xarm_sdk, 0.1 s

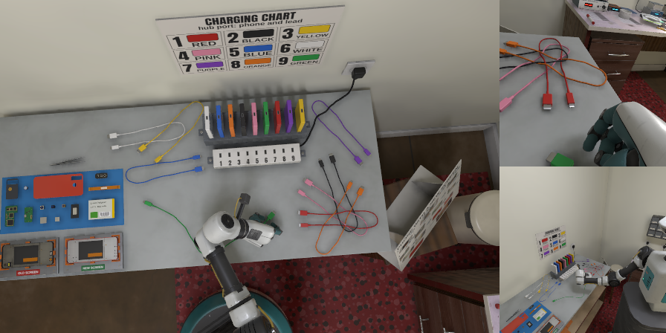R 421 -440 844, 15 -37 -92, -91 -41 2, 11, tips 17 28 107, 17 66 108, 7 43 74, -10 41 66, -21 39 60. Base. Camera 420 -382 2091, 14 -9 -99, -56 -83 -1
arm.set_servo_cartesian([421.2, -439.6, 844.4, 178.6, -23.6, -65.0])
arm.set_gripper_position(100)
arm.move_thumb(17.3, 28.4, 106.8)
arm.move_index(17.2, 66.4, 108.3)
arm.move_middle(6.5, 43.0, 74.2)
arm.move_ring(-9.8, 40.5, 66.3)
arm.move_little(-21.4, 38.9, 59.6)
base.move(0.0, 0.0, 0.0)

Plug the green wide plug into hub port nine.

arm.set_servo_cartesian([426.3, -449.2, 831.1, 178.5, -18.8, -69.0])
arm.set_gripper_position(99)
arm.move_thumb(17.7, 28.7, 106.0)
arm.move_index(17.0, 65.7, 108.3)
arm.move_middle(6.5, 43.1, 74.4)
arm.move_ring(-9.8, 40.6, 66.0)
arm.move_little(-21.3, 38.9, 59.4)
base.move(0.1, 0.1, 0.0)
